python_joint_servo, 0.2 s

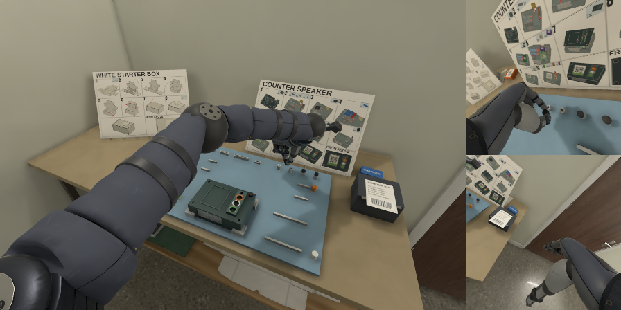R joints -11 130 22 114 104 -51 43, 501 -305 311, 0 0 -100, 100 0 0, 96, tips 15 -12 123, 21 106 124, 4 106 125, -13 107 122, -28 104 102. L joints 95 14 -117 50 72 -71 93, 740 219 77, 0 1 -100, -66 -75 -1, 1, tips 15 -35 124, 16 -59 125, 6 -45 63, -10 -41 57, -21 -40 52. Torso joints 633. Base. Head 33 37. Camera 124 46 559, 67 44 -60, 54 -84 0
right.servo_j([-0.184, 2.269, 0.380, 1.996, 1.821, -0.892, 0.755])
right.gripper.move(0.096)
right.move_thumb(0.015, -0.012, 0.123)
right.move_index(0.021, 0.106, 0.124)
right.move_middle(0.004, 0.106, 0.125)
right.move_ring(-0.013, 0.107, 0.122)
right.move_little(-0.028, 0.104, 0.102)
left.servo_j([1.656, 0.250, -2.047, 0.872, 1.255, -1.246, 1.616])
left.gripper.move(0.001)
left.move_thumb(0.015, -0.035, 0.124)
left.move_index(0.016, -0.059, 0.125)
left.move_middle(0.006, -0.045, 0.063)
left.move_ring(-0.010, -0.041, 0.057)
left.move_little(-0.021, -0.040, 0.052)
torso.move(0.633)
base.move(0.000, 0.000, 0.000)
head.move(0.575, 0.645)

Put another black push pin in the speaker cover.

right.servo_j([-0.182, 2.269, 0.381, 1.994, 1.823, -0.894, 0.753])
left.servo_j([1.743, 0.420, -2.073, 1.168, 1.216, -1.280, 1.723])
left.gripper.move(0.000)
left.move_thumb(0.016, -0.045, 0.121)
left.move_index(0.017, -0.051, 0.123)
left.move_little(-0.021, -0.041, 0.051)
torso.move(0.632)
head.move(0.573, 0.645)
